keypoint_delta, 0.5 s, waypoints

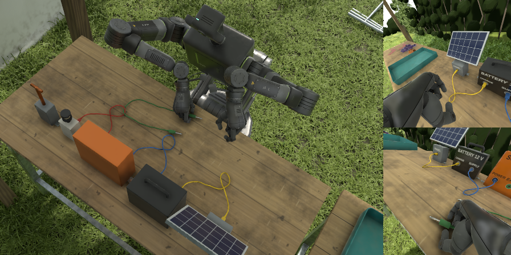R 89 1527 964, 36 93 -10, -28 0 -96, 15, tips 17 26 107, 17 69 108, 7 43 74, -10 40 66, -21 39 60. L 188 1279 736, -33 93 -16, -44 0 90, 15, tips 17 -26 106, 17 -68 108, 7 -43 74, -10 -40 66, -22 -39 60. Base. Camera 1527, 5 86 51, 100 -6 0

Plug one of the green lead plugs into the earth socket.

R502503500498501495501501504t500505500i500494500m500500500r500500500l500500500 L500500500500500501500500501t499501500i500500500m500499499r500500499l500500500 B500500500
